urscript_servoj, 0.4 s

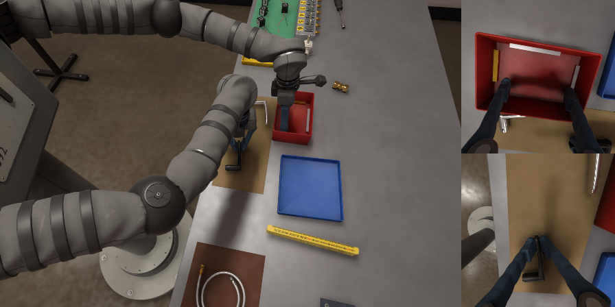R joints 69 -10 -90 55 -139 97 -51, 530 139 15, 0 0 -100, 100 -4 0, 8. L joints 69 23 -76 53 -137 91 -14, 695 223 33, 10 -2 -99, -27 -96 0, 109. Camera 505 -292 733, -1 49 -87, 100 -7 -5
servoj([1.1984, -0.1712, -1.5725, 0.9582, -2.4257, 1.6957, -0.8939]) # right
rq_move(238) # right
servoj([1.1975, 0.4071, -1.3282, 0.9196, -2.3946, 1.5933, -0.2509]) # left
rq_move(31) # left

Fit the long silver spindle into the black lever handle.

servoj([1.1968, -0.1710, -1.5728, 0.9573, -2.4256, 1.6934, -0.8927]) # right
rq_move(255) # right
servoj([1.2068, 0.3476, -1.3070, 0.7890, -2.3796, 1.5344, -0.2996]) # left
